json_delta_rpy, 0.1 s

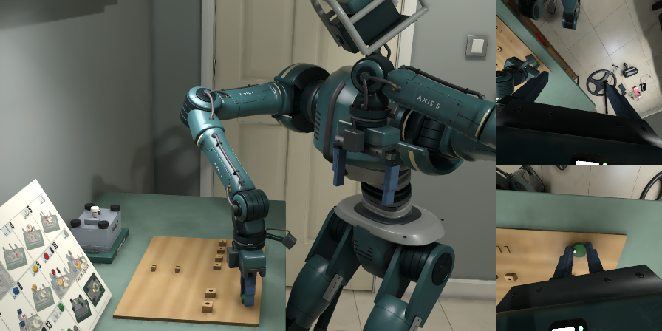R 402 38 22, 0 0 -100, 40 92 0, 25. L 308 249 314, 0 0 -100, 0 100 0, 110. Base. Camera 1094 943 671, -58 -76 -30, -80 59 3

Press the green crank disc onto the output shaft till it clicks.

{"right": {"position": {"x": 0.2, "y": -1.0, "z": 17.0}, "grip": 0.00}}
